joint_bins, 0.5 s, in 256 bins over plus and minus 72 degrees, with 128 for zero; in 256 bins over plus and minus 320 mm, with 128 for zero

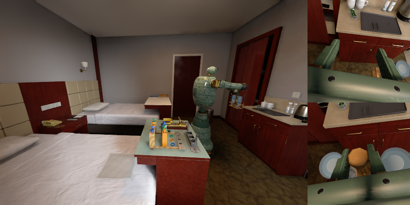R joints 89 21 -95 111 57 -100 -58, 546 -18 1075, 81 9 -58, 11 -99 0, 32. L joints 101 62 -96 130 54 -72 -85, 537 214 1157, 86 -15 -49, -18 -98 0, 71. Torso joints 379. Base. Camera -784 -1711 1342, -3 97 -23, 100 3 -1

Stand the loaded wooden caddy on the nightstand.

128 128 128 128 128 128 128 48 128 128 128 128 128 128 128 165 128 106 128 128
